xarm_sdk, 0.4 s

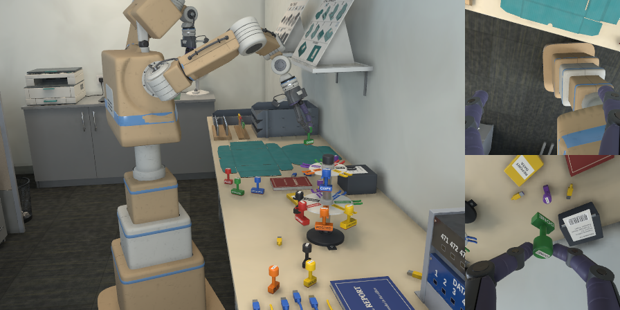R 506 -352 258, 30 -31 -90, 72 70 0, 18, tips 0 -17 146, 0 17 146. L 265 249 412, 0 0 -100, 0 -100 0, 126, tips 0 75 146, 0 -74 147. Base. Camera -292 -1676 635, 34 89 -29, 93 -37 -3
right.set_servo_cartesian([505.5, -352.1, 257.9, 179.9, 25.3, 134.3])
right.set_gripper_position(121)
right.move_thumb(0.0, -17.1, 145.6)
right.move_index(0.0, 17.4, 146.2)
left.set_servo_cartesian([265.4, 249.2, 412.5, -180.0, 0.1, 0.0])
left.set_gripper_position(850)
left.move_thumb(0.0, 74.6, 146.0)
left.move_index(0.0, -74.0, 146.6)
base.move(0.0, 0.0, 0.0)

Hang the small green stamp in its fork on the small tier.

right.set_servo_cartesian([505.4, -351.3, 258.2, 179.9, 25.3, 134.3])
right.set_gripper_position(23)
right.move_thumb(0.0, -8.5, 142.7)
right.move_index(0.0, 4.5, 141.4)
left.set_servo_cartesian([265.2, 250.1, 412.3, -180.0, 0.1, 0.0])
base.move(4.2, -8.1, -2.0)
